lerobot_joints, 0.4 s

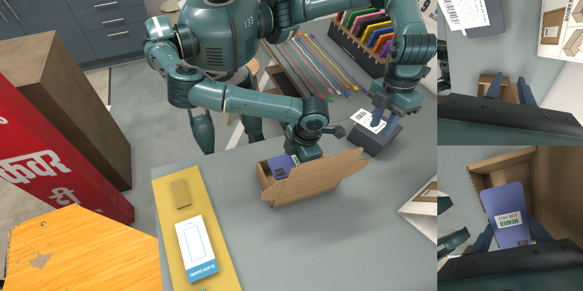R joints 102 0 -105 62 -71 83 -26, 521 38 117, -1 0 -100, 100 -8 -1, 72. L joints 121 43 -116 86 -75 77 -57, 555 261 208, 22 -2 -98, 97 -8 22, 33. Torso joints 323. Base. Camera 801 -260 724, -57 15 -81, 34 94 -7
{"right_j1.pos": 102.2, "right_j2.pos": -0.2, "right_j3.pos": -105.4, "right_j4.pos": 61.8, "right_j5.pos": -71.4, "right_j6.pos": 82.9, "right_j7.pos": -26.3, "right_grip.pos": 65, "left_j1.pos": 121.2, "left_j2.pos": 43.4, "left_j3.pos": -116.3, "left_j4.pos": 85.7, "left_j5.pos": -74.5, "left_j6.pos": 77.4, "left_j7.pos": -56.8, "left_grip.pos": 30, "t1.pos": 322.5, "forward.pos": 0.0, "left.pos": 0.0, "turn_left.pos": 0.0}

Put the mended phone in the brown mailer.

{"right_j1.pos": 101.0, "right_j2.pos": -1.0, "right_j3.pos": -105.9, "right_j4.pos": 60.8, "right_j5.pos": -72.1, "right_j6.pos": 82.0, "right_j7.pos": -26.9, "right_grip.pos": 62, "left_j1.pos": 121.1, "left_j2.pos": 43.4, "left_j3.pos": -116.3, "left_j4.pos": 85.7, "left_j5.pos": -74.5, "left_j6.pos": 77.4, "left_j7.pos": -56.9, "left_grip.pos": 30, "t1.pos": 322.5, "forward.pos": 0.0, "left.pos": -0.1, "turn_left.pos": 0.0}
